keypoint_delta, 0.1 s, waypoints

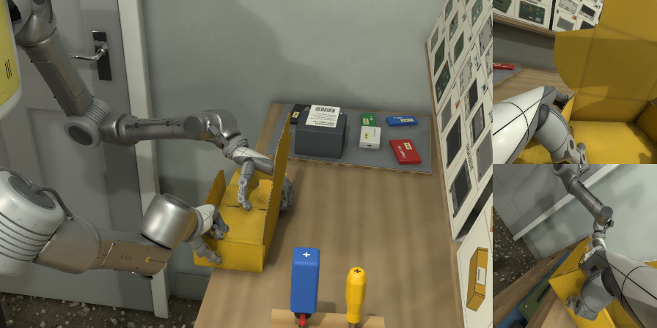R -67 846 1020, 41 91 9, 4 -12 99, 10, tips 16 35 133, 25 62 133, 6 60 131, -12 48 62. L 31 861 1202, 1 66 -75, -100 8 6, 61, tips 13 -17 129, 25 -94 135, 6 -94 135, -11 -44 71. Base. Camera 880, 0 53 85, 100 1 0

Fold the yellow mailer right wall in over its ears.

R500502488498499513499500495t501538483i497482494m500487495r500499499 L495513497486502500518498499t496519501i499505500m500501500r500500500 B500500500
